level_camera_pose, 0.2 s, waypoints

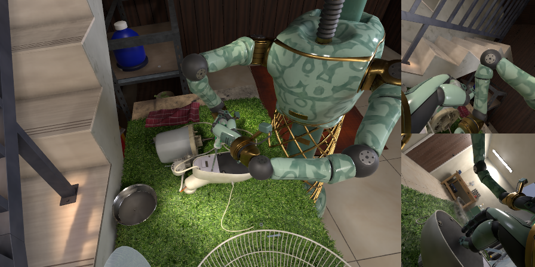R 65 639 509, 6 86 -50, 41 -48 -77, 7, tips 12 30 103, 18 50 105, 4 50 105. L 28 453 520, 17 12 98, 98 8 -18, 0, tips 30 -56 88, 16 -32 54, 5 -32 52. Camera 740, -7 71 71, 100 10 0
R516660377506586450541452423007t500500500i500500500m500500500 L507613380517512598598508482000t500500500i500500500m500500500

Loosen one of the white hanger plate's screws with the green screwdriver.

R516661377506586450541452422028t499478503i500499500m500499500 L502615381481504598598506518000t498495497i500497495m500498495
